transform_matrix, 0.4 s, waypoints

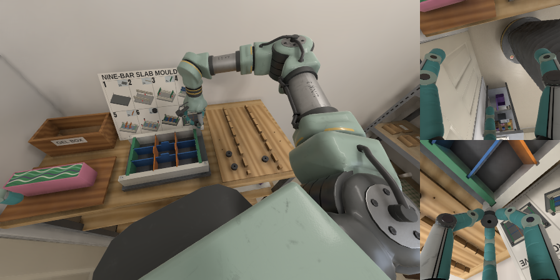R 529 -205 103, 0 0 -100, 100 -3 0, 21, tips 0 -19 146, 16 9 145, -16 9 145. L 315 303 299, 0 0 -100, 0 -100 0, 142, tips 0 82 147, 71 -41 147, -71 -41 147. Base. Head -28 50. Camera 93 -36 541, 56 -30 -77, -47 -88 0
right matrix: 0.034 0.999 0.000 0.529 0.999 -0.034 0.001 -0.205 0.001 0.000 -1.000 0.103; gripper: 0.021; thumb: 0.000 -0.019 0.146; index: 0.016 0.009 0.145; middle: -0.016 0.009 0.145
left matrix: 1.000 0.001 -0.002 0.315 0.001 -1.000 0.000 0.303 -0.002 0.000 -1.000 0.299; gripper: 0.142; thumb: 0.000 0.082 0.147; index: 0.071 -0.041 0.147; middle: -0.071 -0.041 0.147
base: 0.000 0.000 0.000
head: -0.493 0.876

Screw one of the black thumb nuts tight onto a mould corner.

right matrix: 0.031 1.000 -0.001 0.529 1.000 -0.031 0.001 -0.207 0.001 -0.001 -1.000 0.101; gripper: 0.007; thumb: 0.000 -0.008 0.141; index: 0.003 0.001 0.138; middle: -0.003 0.000 0.138
left matrix: 1.000 0.000 -0.002 0.315 0.000 -1.000 -0.001 0.303 -0.002 0.001 -1.000 0.299
